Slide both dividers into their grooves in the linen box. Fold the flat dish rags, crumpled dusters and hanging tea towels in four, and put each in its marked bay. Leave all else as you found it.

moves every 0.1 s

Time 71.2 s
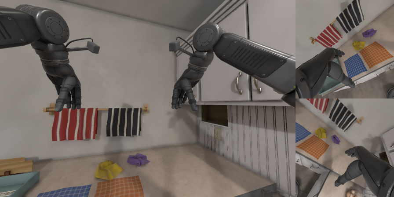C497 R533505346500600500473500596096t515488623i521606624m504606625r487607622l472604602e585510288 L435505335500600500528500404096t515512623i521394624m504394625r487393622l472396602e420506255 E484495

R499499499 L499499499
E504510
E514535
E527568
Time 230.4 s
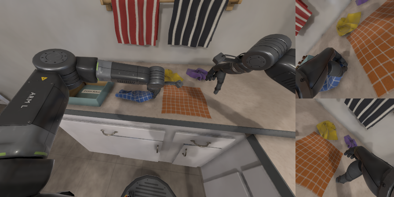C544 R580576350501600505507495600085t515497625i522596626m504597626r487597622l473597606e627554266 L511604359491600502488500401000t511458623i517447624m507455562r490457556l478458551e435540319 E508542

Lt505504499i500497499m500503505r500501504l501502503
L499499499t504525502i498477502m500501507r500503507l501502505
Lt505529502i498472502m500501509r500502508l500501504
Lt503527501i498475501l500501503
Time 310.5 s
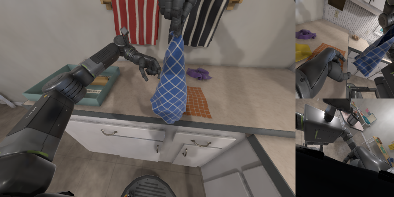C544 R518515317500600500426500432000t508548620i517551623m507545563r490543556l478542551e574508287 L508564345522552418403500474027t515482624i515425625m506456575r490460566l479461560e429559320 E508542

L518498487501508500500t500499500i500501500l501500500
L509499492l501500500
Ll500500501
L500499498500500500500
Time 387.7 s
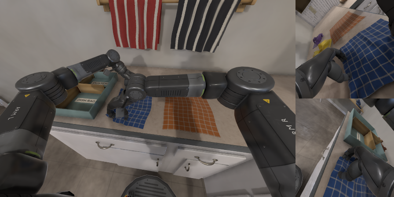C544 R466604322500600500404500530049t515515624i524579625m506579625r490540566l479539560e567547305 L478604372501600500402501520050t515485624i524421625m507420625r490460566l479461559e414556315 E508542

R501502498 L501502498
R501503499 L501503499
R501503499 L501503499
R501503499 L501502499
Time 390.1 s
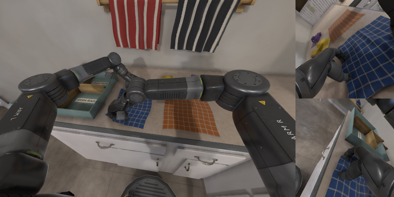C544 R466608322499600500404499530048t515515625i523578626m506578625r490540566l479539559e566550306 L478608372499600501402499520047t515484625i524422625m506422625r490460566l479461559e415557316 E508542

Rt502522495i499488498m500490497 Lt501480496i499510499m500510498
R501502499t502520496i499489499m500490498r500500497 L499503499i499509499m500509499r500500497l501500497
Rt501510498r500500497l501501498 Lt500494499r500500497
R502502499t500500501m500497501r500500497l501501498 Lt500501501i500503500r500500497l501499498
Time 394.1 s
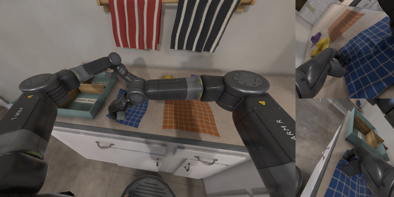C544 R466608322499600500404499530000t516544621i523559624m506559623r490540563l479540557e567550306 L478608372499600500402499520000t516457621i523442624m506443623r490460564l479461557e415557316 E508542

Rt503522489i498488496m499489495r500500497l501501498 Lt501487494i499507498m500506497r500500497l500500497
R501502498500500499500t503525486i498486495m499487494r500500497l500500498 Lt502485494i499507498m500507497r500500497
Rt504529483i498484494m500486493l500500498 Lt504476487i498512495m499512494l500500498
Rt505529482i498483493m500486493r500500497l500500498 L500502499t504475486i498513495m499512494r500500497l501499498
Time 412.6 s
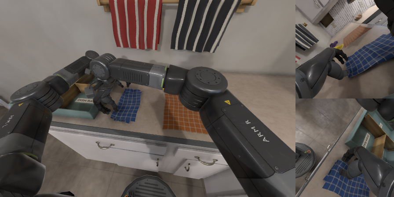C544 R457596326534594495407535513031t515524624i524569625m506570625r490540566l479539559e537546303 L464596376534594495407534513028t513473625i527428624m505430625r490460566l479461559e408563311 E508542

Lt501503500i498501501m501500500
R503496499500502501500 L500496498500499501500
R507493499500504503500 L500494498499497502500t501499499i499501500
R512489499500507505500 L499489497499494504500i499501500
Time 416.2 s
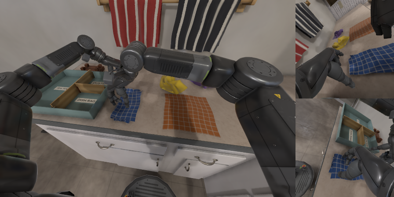C544 R471584325509599486411514543046t515509626i521588628m505550608r490540566l479539559e565541304 L461584374515599496403514483072t515512623i516395624m506456574r490460566l479461559e399551306 E508542

Rt500479497i494517496m500492470
Rm501500485
Rm501501494
hold
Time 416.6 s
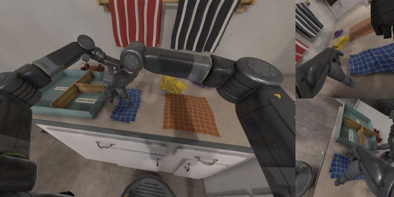C544 R471584325509599486411514543070t515489623i516603625m506543577r490540566l479539559e565541304 L461583374515599496403514483072t515512623i516395624m506456574r490460566l479461559e399551306 E508542

R502499499500501501500i500502499m500500498 Lt500499500i500501500
R505499499499503501500t500501500 L500498497499498501500
R509499498499505502500t500503501i500501500 L499498496498496501500t500497501
R513499498498507503500i500501500 L498498495496494501500i500501501
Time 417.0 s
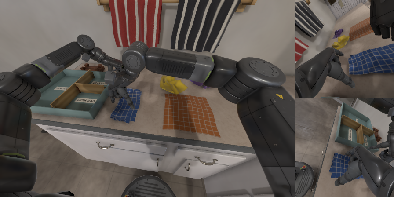C544 R472584325507599485412514546068t515489623i515601625m506544574r490540566l479539559e567541304 L461583374515599495403513480070t515511623i516396624m506456574r490460566l479461559e399551306 E508542

R516499498498508504500t500505501i499500500 L498499494495492502500t500496501i500504501
R517499500498510505500t500509502i500494502m500500499r500500499 L498499494495490502500
R517499500498511505500t500504500i500497500m500499500r499500500 L497499493495489502500t500497500i500505501
R517499501497511505500t500503501i500497501r500500499 L497498492495488501500t500496501i500506501
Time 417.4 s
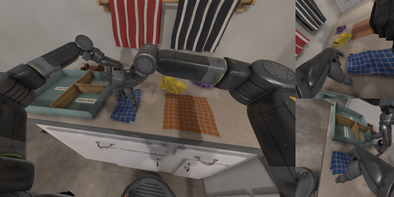C544 R478583325499598482418510556059t515497625i515597626m506544574r490540566l479539559e575542303 L460584372513599490406509468063t515507624i516400625m506456574r490460566l479461559e396550304 E508542

R516499501497511505500t500497499i500502499m500500501r500500501 L497498492495488501500t499499500i499502500
R515499503498511505500t500501500i500498500 L498499492495488501500t499498500i499501500
R514499503498511505500t500506500i500493501m500500499r500500499 L498499492495488501500t500493501i500506501m500500499r500500499l500500499
R513499504498512505500t500501500i500503499m500500499r500501500 L498499492496488501500t500498500i500503500m500501500r500500501l500500501
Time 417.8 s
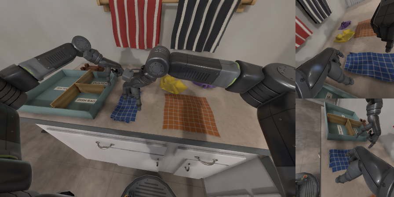C544 R483584327490597479426506567055t515498625i515592627m506543574r490540566l479539559e583544301 L459584369514598485412505452058t515503625i515404626m506456574r490460566l478461559e392550300 E508542

R512499504498512505500t500502499i500501498m501500500r500501500 L498498492496488500500t500497500i500504500m500501500r500500501e490495491
R511499505498512505500t500502499i500500497m500500501r500500501 L498499491496487500500t500499499i500501499m500500501e491493490
R510499505498512505500i500497498 L499499491496487500500t500498500i500503500e490495489
R509499506499512505500t500505500i500500499 L499499491496487500500t500497500i500504500r500500499
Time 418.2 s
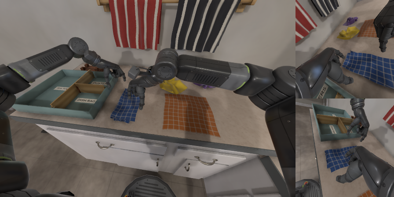C544 R487583329480596479438504578051t515501624i515590625m506543575r490540566l479539559e588545299 L458584366517597482422502438052t515500625i515409625m506457575r490460567l478461560e388548297 E508542

R508500506499512505500t500506500i500496500 L499498491496487499500t500496500i500505500
R508500507499512505500t500506500i500494500e509500496 L498499491497487499500
R507499507499512505500t500505500e508498496 L499499490497487499500t500494500i500504500
R506498507499513505500t500505500i500495500 L499498490498487499500t500496500i500504500
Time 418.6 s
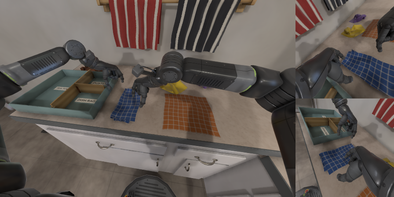C544 R489584332470594482451501587042t515507624i515586625m506543575r490540566l479539559e592545298 L457584363521596481434500425045t515495625i515414625m506457575r490460566l478461560e385547292 E508542

R506499507499513505500t500507500i500493500m500500499r500500499 L499498490498486498500t500493500i500505500
R505500508499513505500t499500500i500499500 L499499490498486498500t500497500i500504500
R504500508499513505500t500504500i500497500 L499499490499486498500t500497500i500504500
R503500509499513505500t500504500i500495500 L499500489499486498500t500497500
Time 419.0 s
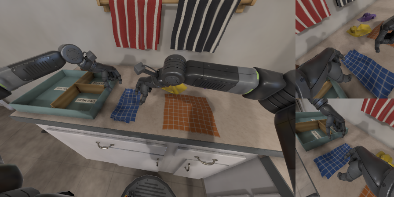C544 R490584335462591486465500594036t515511624i515581625m506543574r490540566l479539559e594546297 L457584360526595483447499415038t515490625i515419626m506457575r490460566l478461560e381547288 E508542

R502502511500514505500t500499500i500499500m500500501 L499502488499484497500
R501506514500516506500t500501500i500499500 L500505487499482496500t500497500
R499509516500517506500i500501500 L501509486499481496500t500497500i500505500m500500499l501500499
R498513518500518506500 L502513486499480496500t500501500i499500500
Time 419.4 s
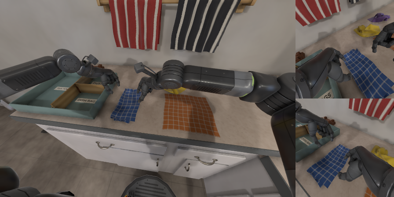C544 R490586342452588495487499599033t515513624i515579625m506543575r490540566l479539559e593548298 L456586356535593490470500405033t515487625i515421626m506456575r490460566l478461560e377548282 E508542

R496516518500516505500e487510507 L503516486499481497500t500499500i500499500
R494519514500513504500 L504518488500485497500
R493522511500509503500 L505521491500489498500
R493525506500505502500 L505525494e499504499
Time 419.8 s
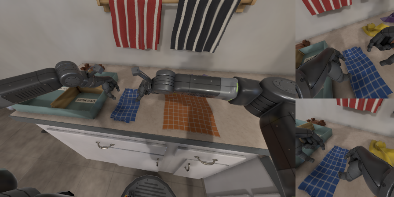C544 R487593348447585503505500600032t515514624i515579625m506543575r490540566l479539559e588553300 L458593352540592497491501400033t515486625i515421626m506457574r490460566l479461559e375551279 E508542

R493527502 L506527497500498499500e501504503
R494526500 L505526498e502504504
R495521500 L504521498
R497512499 L503511498
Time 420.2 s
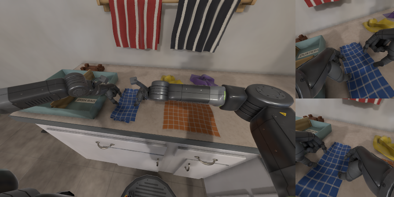C544 R485603349447585504507500600032t515514624i515579625m506543575r490540566l479539559e585560301 L459603351541591497492501400032t515486625i515421626m506457574r490460566l479461559e375552280 E508542

hold
L501499499
hold
hold
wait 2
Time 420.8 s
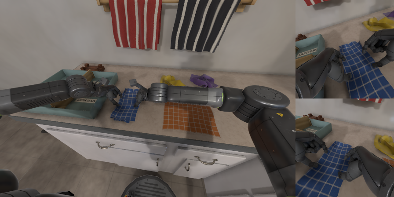C544 R484604349447585504507500600032t515514624i515579625m506543575r490540566l479539559e585560302 L459604351541591498492501400032t515486625i515421626m506457574r490460566l479461559e375552280 E508542

L500499500
hold
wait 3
R500500499 L501500499
R499501499 L502501499
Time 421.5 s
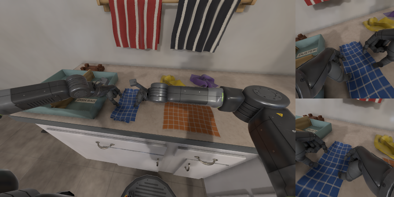C544 R484604349447585504507500600032t515514624i515579625m506543575r490540566l479539559e585561302 L459604351541591498492501400032t515486625i515421626m506457574r490460566l479461559e375552280 E508542

R499502499 L502502498
R499501499 L502502498
R499501499 L502502498
R499501499 L502502499
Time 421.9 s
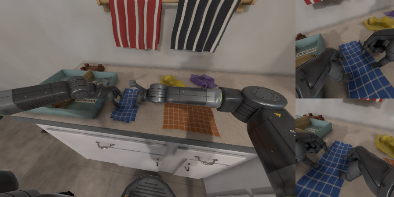C544 R483605349447584504507500600032t515514624i515579625m506543575r490540566l479539559e584561302 L460605351541591498492501400032t515486625i515421626m506457574r490460566l479461559e376553280 E508542

R500502499 L502502499
R500502499 L502501499
R499501499 L502501499
R499501499 L502502499
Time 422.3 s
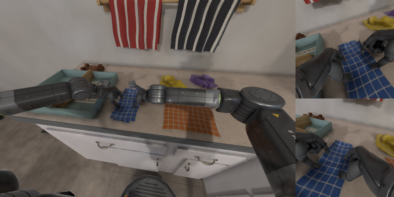C544 R483606349447584504507500600032t515514624i515579625m506543575r490540566l479539559e584562302 L460606351541591498492501400032t515486625i515421626m506457574r490460566l479461559e376553281 E508542

R499501499 L502502499
R499502499 L502502499
R499502499 L503501499
L503501498
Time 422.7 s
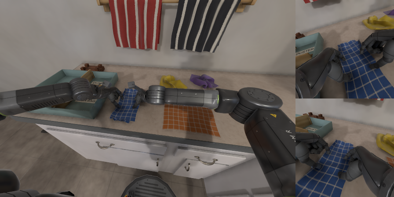C544 R482607350447585504507500600032t515514624i515579625m506543575r490540566l479539559e583563302 L461607351541591498492501400032t515486625i515421626m506457574r490460566l479461559e376553281 E508542

R500500499 L502501498
hold
L501501499
hold
R501500499
L501501499499500501500
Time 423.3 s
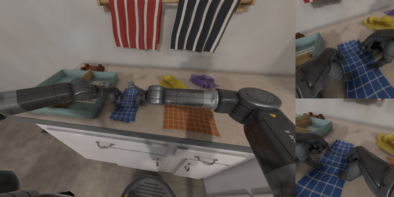C544 R482608350447584504507500600032t515514624i515579625m506543575r490540566l479539559e583563302 L461608351541591497492501400032t515486625i515421626m506457574r490460566l479461559e376553282 E508542

R500501499 L502502499
R500501499499500500500t499500500
R499502499
hold
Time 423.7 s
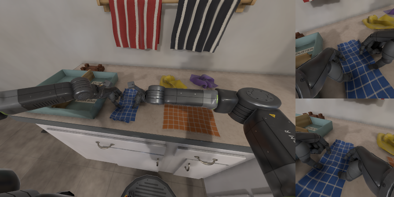C544 R482608350447584503507500600032t516514624i515579625m506543575r490540566l479539559e583563303 L461608352540591497492500400032t515486625i515421626m506457574r490460566l479461559e376553282 E508542

hold
Ri499500500 Lt499500500
Lt499500499
Rt498500500
L501502499i499500500
hold
L501502499499500500500t498500500
hold
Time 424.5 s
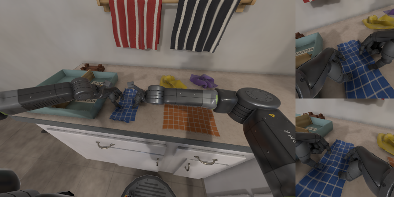C544 R481608350447584503507500600032t515515624i515579625m506543575r490540566l479539559e582563303 L461608352540591497492500400032t515486624i515421625m506457574r490460566l479461559e376553282 E508542

hold
Lt499500501
Rt499502500i500498500 Lt500497501i500503500
Rt500508499i501492499m500500499 Lt501492500i501509499m500500499r500500499
Rt501517498i502484498m500500497r500500497l500500498 Lt501483498i502517498m500500497r500500497l500500498
Rt501522496i502479496 Lt501478496i502521496
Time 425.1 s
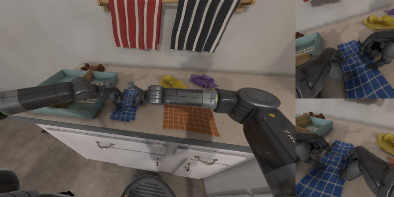C544 R481608350447584503507500600022t516521624i516572624m506543574r490540565l479539559e582563303 L461608352541591496493499400022t516480624i516429625m506457573r490460565l479461559e377553282 E508542

Rt500519496i501482496m500500497r500500497l501500497 L501502499m500500497r500500497l501500497
R501501500t499510498i500491498m500500497r500500497 Lt499492499i500507499m500500497r500500497
Rt499501501i500499501m500500497l501501498 Lt499499501i500500501m500500497l501499497
R500501499t499497502i499502502m500500497r500500497l500500498 L502501498t499503502i499497502m500500497r500500497
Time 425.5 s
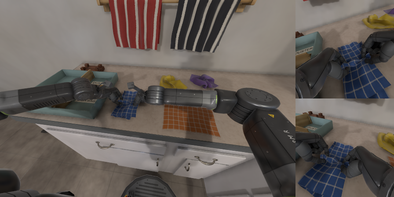C544 R481608350447585503507501600000t517537621i517558622m506543569r490540561l479539556e582563302 L461608351540591496493499400000t517465622i517442623m506457569r490460561l479461556e377553282 E508542

Rt499496502i499504502m500500497r500500497l500500498 Lm500500497l500500498
Rm500500497r500501498l500500498 Lm500499498r500499498l500499499
Ri499503501m500501498l500501499 L501502499t498503501i499498501m500499500r500498500
R500502500t498496501m500501501r500501501l500501501 Lt498504501i499497501m500500502r500499501l500500501
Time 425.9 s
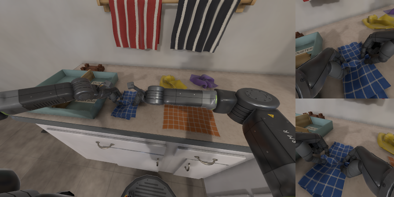C544 R481608350447584503507500600001t517535622i516559623m506544566r490541559l479540553e582563303 L461608352541591496493499400002t517465623i516441624m506456566r490459559l479460554e377553283 E508542

Ri499503502m500500502l500500501 Lm500500502
Rt498494502i499506502m500499503r500500502l500500502 Lt498506501i499494501m500500502r499500502l500500502
Rt498490502i499509502m500498504r500500502 Lt498510502i499491502m500500502r499501505l500501504
Rt498489501i499512501m500498504l500500502 L500502499t498512502i499489502m500500502r500501505
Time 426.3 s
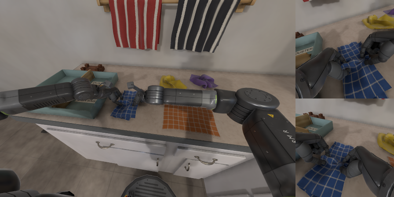C544 R481608350446584504507500600008t517530624i516563625m506542570r490541561l478540555e582563303 L461608352541591497492500400008t516470623i516437624m506456569r490460563l479461557e377553283 E508542

R501503499t498489501i499511501m500499503r500500502 Lt498511501i499489501m500500502r500501504l500501504
Rt498490501i499510501m500500502l500500502 Lt498510501i499490501m500500502r500500502
Rt498492501i499508501r500500502 Lt498508500i499491500m500500502
Rt498493500i499507500m500501501r499500502l500500502 Lm500500502
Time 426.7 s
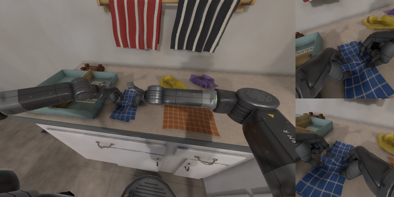C544 R481608350446584504507500600020t517522624i516571625m506542572r490541563l478540557e582563303 L461608352541591496492500400021t516479624i515428625m506456571r490460566l478461560e376553283 E508542

R501503500t498500500i499503500m500502502r500499503l501499502 Lt499501500i500497500m500500503
Rt499509499i500495499m500501501r500499502 L500502500t500491499i501507499m500500502r500500499l501500499
R502502500t499517497i501486498m500501498r500500498l501500498 Lt500482497i501515497m500500498r500500497l501500497
R502503500t500523494i502479495m500500497r500500497 L501502500t501476494i502522495
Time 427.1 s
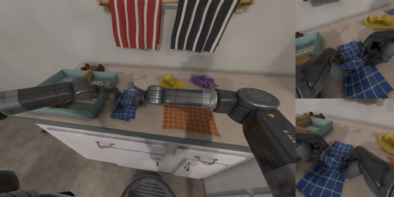C544 R481608350447584503507500600008t517531623i516564624m506543572r490540564l479540558e582563303 L461608351541591496493499400007t517468623i516437623m506456572r490460564l479461558e376553282 E508542

Rt500518494i502482495m500500497 Lm500500497r500500497l501500497
Rt500513496i501488496m500500497r500500497l500500498 Lt500488496i501511497m500500497r500500497l501500497
Rt500507499i501494499m500500497l500500498 L501501498t500493498i501506498m500500497
R500501499t499504500i500497500m500500497r500500497l500500498 Lt499497500i500503500m500500497r500500497l500500498
